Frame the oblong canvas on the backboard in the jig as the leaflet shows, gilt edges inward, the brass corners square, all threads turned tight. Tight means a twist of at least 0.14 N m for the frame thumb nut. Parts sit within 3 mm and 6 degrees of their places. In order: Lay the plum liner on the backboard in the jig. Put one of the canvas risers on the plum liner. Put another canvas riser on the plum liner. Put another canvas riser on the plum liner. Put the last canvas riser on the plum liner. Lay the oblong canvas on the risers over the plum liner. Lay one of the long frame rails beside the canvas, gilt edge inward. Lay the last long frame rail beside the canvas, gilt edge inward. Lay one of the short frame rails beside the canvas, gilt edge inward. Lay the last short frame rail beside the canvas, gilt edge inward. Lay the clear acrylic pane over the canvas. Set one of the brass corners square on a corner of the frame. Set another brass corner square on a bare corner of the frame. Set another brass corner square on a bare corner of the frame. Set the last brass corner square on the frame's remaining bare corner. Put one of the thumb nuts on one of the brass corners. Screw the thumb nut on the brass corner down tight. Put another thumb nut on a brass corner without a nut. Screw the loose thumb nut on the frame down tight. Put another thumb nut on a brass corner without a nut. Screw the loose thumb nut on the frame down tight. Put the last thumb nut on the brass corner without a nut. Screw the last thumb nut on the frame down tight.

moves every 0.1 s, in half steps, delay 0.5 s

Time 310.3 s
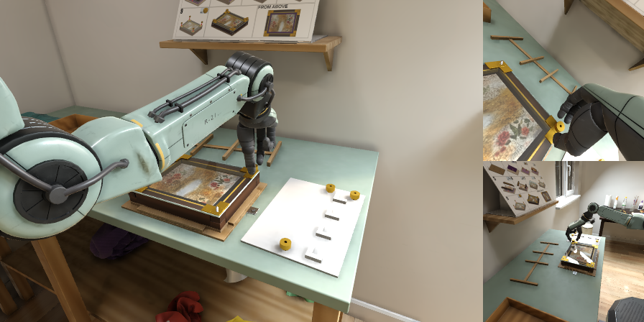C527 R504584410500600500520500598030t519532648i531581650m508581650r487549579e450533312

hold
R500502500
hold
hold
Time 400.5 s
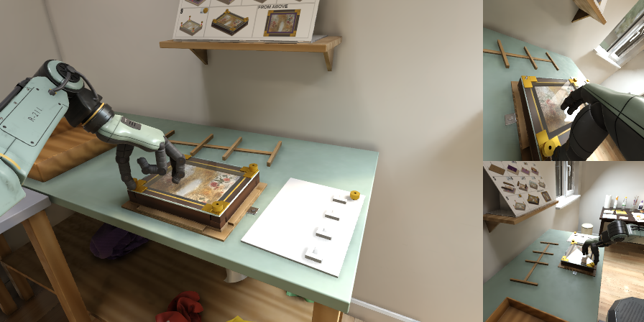C527 R445585397502600501597498524083t510505648i531608650m508608650r487549580e423539301

R523500503t502507501
R521500493t500509501
R520500483t497511501
R513500478t495510500
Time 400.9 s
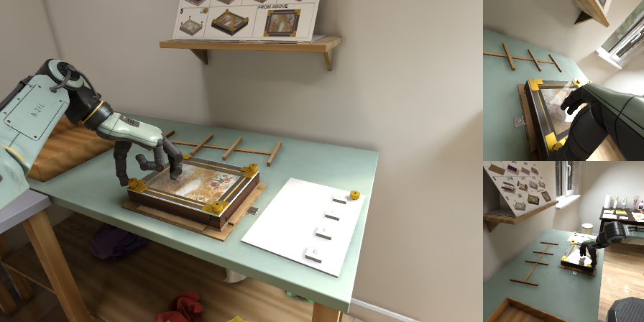C527 R444585402502600500597498524091t518497648i531608650m508608650r487549580e423538305

R505502473t491508500
R502502474t488505500
Rt486499500
Rt487494499
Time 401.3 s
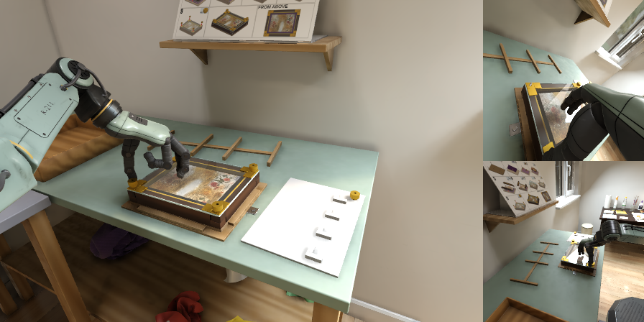C527 R449584402502600501597498523088t526501649i531608650m508608650r487549580e424538305

R496504494t490492499
Rt494491499
Rt498491499
Rt501491500
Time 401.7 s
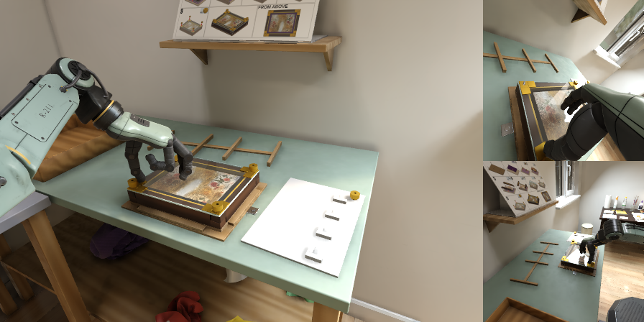C527 R450584399502600501597498522074t524514649i531608650m508608650r487549580e424539302

Rt503491500
Rt504491500
Rt506491500
Rt507491500
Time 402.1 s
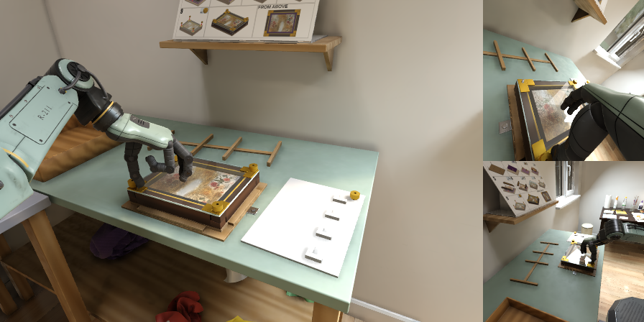C527 R450584398502600501597498523078t513510648i531608650m508608650r487549580e424539301

Rt507492499
R492500498t508492499
R485500495t508492499
R477500493t508491500
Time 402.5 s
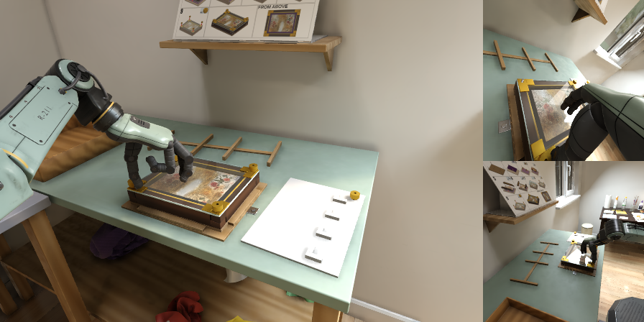C527 R450584398502600501597498524082t513506648i531608650m508608650r487549580e424539301

R472502497t508490500
R471502504t509490500
R477500515
R485498521t508498500
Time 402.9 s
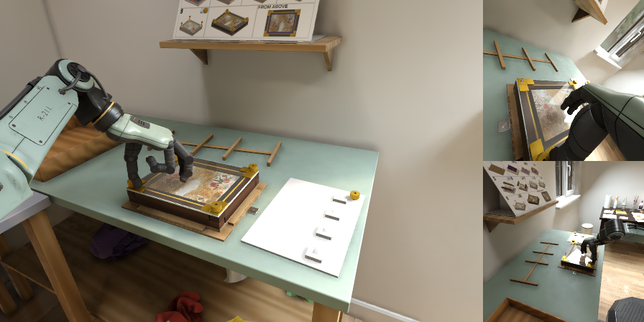C527 R450584397502600500597498524082t516507648i531608650m508608650r487549580e424539300

R495500522t504502500
R504500520t497507501
R512498517t494507501
R517500511t495506500
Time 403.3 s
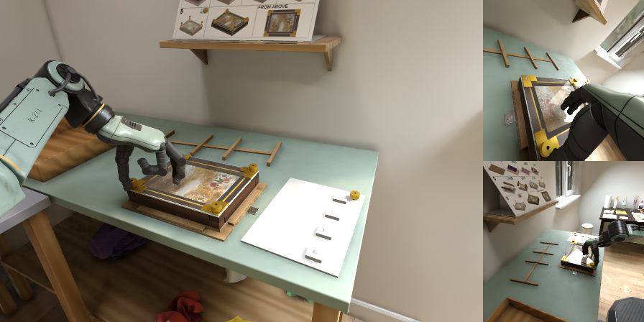C527 R445585397502600501597497524092t520497648i531608650m508608650r487549580e423539301

R521500504t496507500
R522500496t495508500
R521500486t494507500
R515500479t493507500
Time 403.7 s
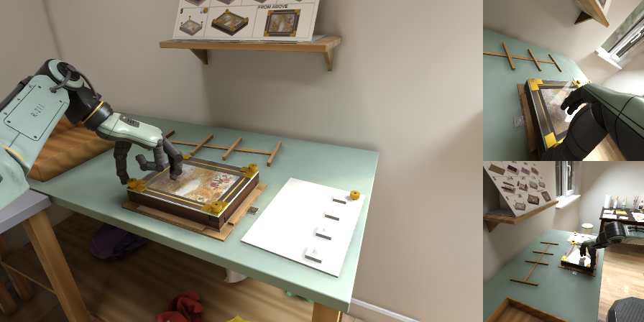C527 R444585401502600500597498524090t525499648i531608650m508608650r487549580e423538304

R507500472t490506500
R500502469t486504500
R490504470t485498500
R481504479t489493499
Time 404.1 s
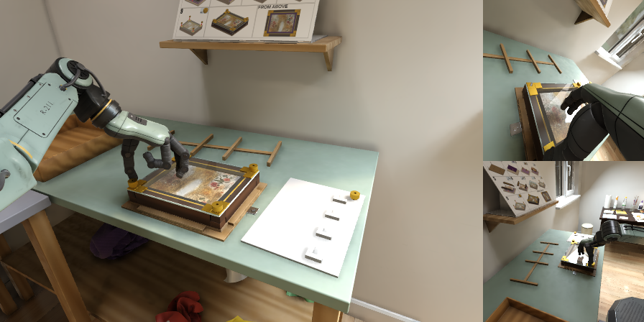C527 R448584403502600501597498523086t525503649i531608650m508608650r487549580e424538305

R475502492t495490499
R474502503t499490499
R479500512t503492500
R486500520t506493500
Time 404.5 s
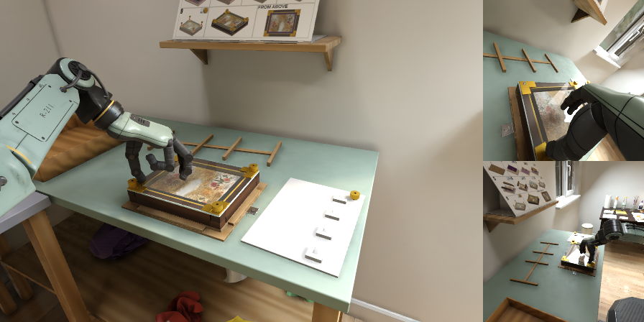C527 R450584398502600501597498522073t519515649i531608650m508608650r487549580e424539301

R495500522t508496501
R503500521t508500501
R512498520t509503501
R520500514t507506501
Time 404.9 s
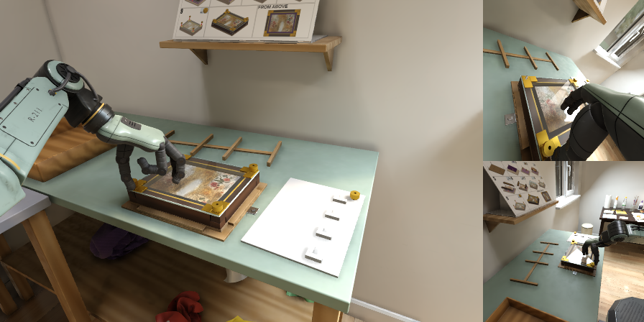C527 R445585397502600500597497524082t509506648i531608650m508608650r487549580e423539301

R522500505t504508501
R522500496t501509501
R521500486t498509500
R514500480t495508500
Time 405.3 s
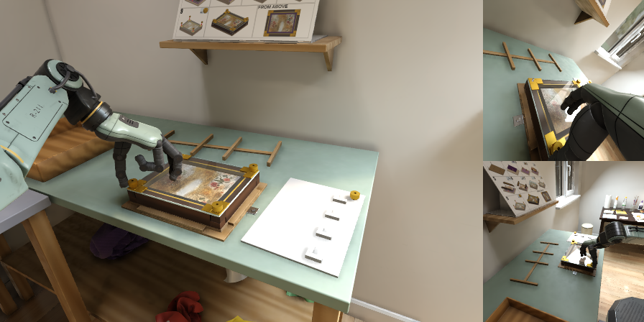C527 R444585401502600500597498524092t517497648i531608650m508608650r487549580e423538305

R506500474t492505500
R499502470t489502500
R488502474t487497500
R480502481t488492499
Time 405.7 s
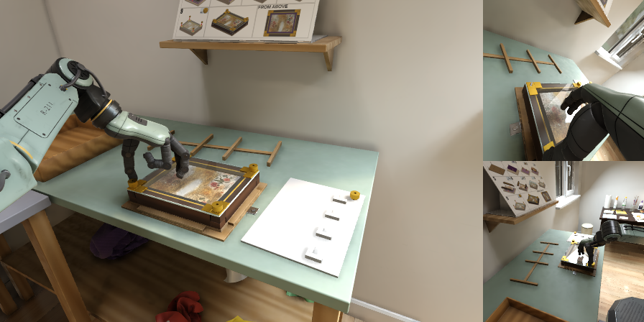C527 R448585403502600501597498523087t525501649i531608650m508608650r487549580e424538306

R474504489t492488499
R473504500t497485499
R476502512t502485500
R484500519t505490500
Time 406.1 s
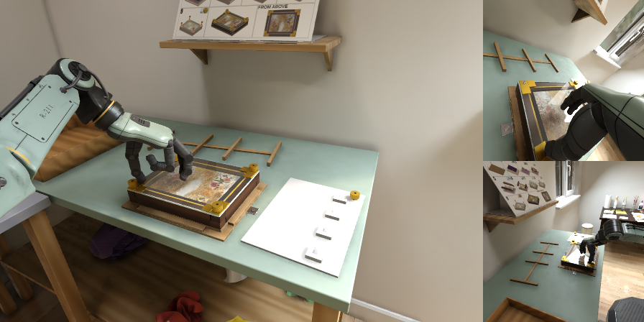C527 R450584399502600501597498523074t526514649i531608650m508608650r487549580e424539302

R494498521t508495500
R503500521t507499500
R512498520t507503501
R521500513t504505501
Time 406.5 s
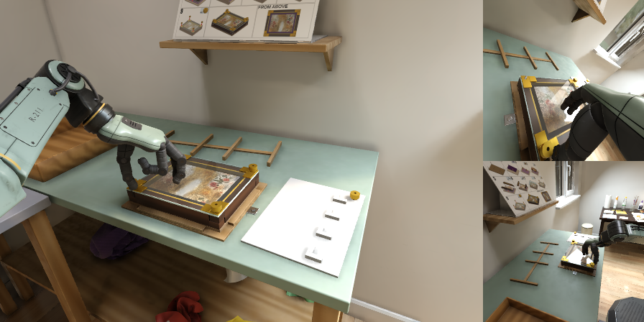C527 R445585397502600501597498524083t511506648i531608650m508608650r487549580e423539301

R524500505t503507501
R523500498t501510501
R521500488t498512501
R519500480t495513501
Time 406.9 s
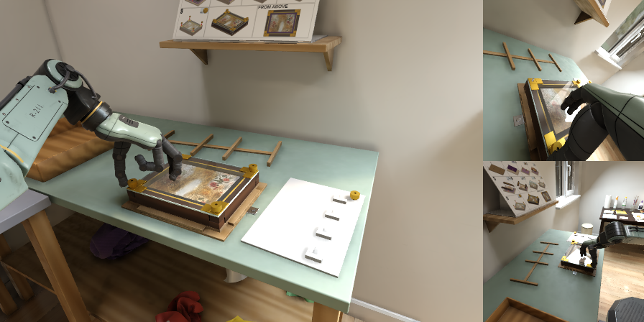C527 R444585401502600501597498524091t517497648i531608650m508608650r487549580e423538304

R511500474t492513500
R502502470t489512500
R495502470t488510500
R491504473t481509500
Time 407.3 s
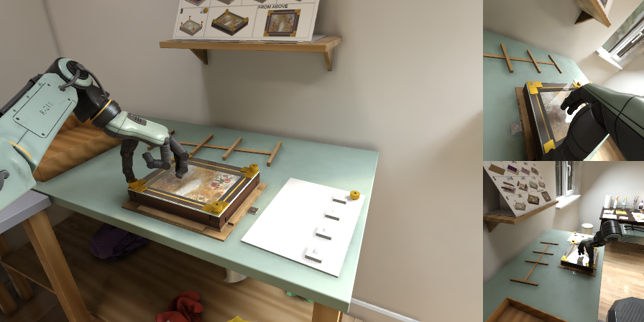C527 R448585403502600501597498523092t526496648i531608650m508608650r487549580e424538305

R496504478t478505500
Rt475501500
Rt472499499
Rt470498499
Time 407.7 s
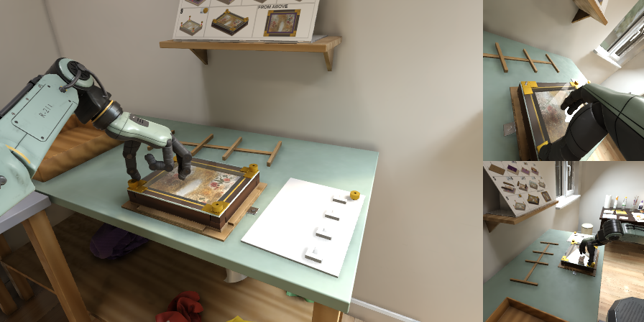C527 R449584400502600502597498522084t534504648i531608650m508608650r487549580e424539302

R504506479t468497498
Rt466496497
R503504486t467494497
R504502511t466493497
